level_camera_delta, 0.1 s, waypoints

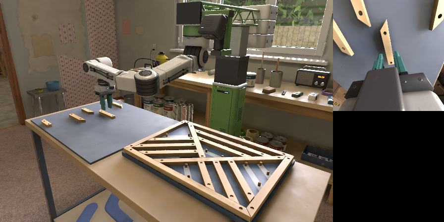R -322 402 1153, 0 100 0, 67 0 74, 31. Base. Camera 468, 0 35 94, 100 0 0

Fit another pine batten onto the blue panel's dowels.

R497537503500500500503 B500501500
